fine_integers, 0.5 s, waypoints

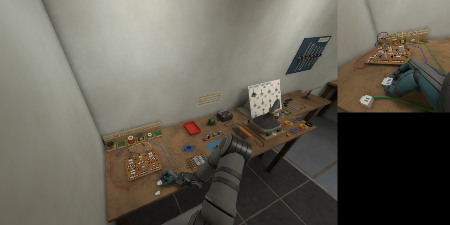R 390 14 771, 2 82 -57, 100 -4 -2, 10, tips 13 23 104, 14 53 105, 5 37 60. Base. Camera 20 124 1544, 74 -31 -59, -39 -92 0
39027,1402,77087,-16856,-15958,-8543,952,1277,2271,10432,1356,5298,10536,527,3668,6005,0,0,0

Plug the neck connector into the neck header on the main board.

39020,919,82192,-15830,-20068,-8433,0,1325,2967,10232,1395,4757,10336,529,3671,5584,7,-2,-5
